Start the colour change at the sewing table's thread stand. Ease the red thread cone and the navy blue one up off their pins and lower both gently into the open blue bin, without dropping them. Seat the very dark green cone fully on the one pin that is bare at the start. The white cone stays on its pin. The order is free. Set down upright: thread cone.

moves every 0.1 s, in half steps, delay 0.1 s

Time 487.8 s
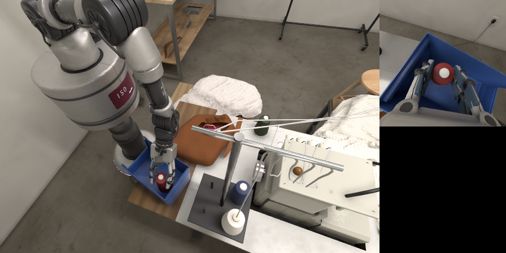C555 R457685310482584448406500533052e458550351

R500504500500500500513
hold
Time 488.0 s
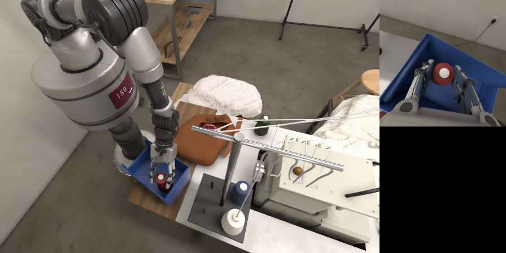C555 R457685310482584448406500533052e458550351

hold
hold
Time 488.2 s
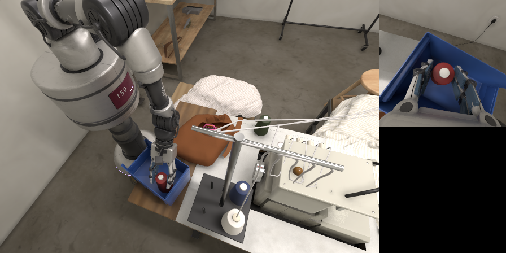C555 R457685310482584448406500533063e458550351

hold
hold
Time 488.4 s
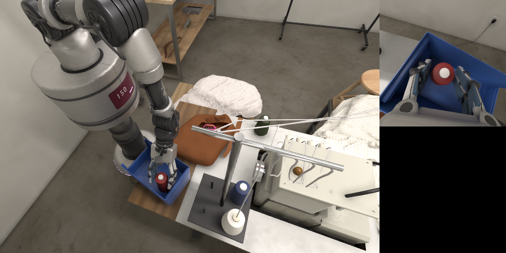C555 R457685310482584448406500533065e458550351

R500488500
R499464501
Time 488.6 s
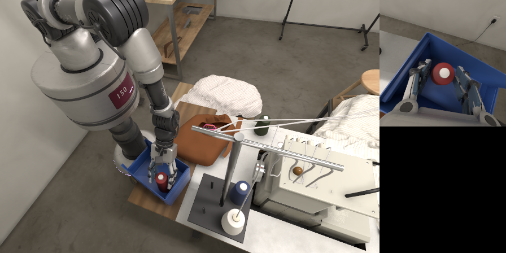C555 R457684310482584448406500533065e458550351

R501442501501498501500
R506426500503494500500
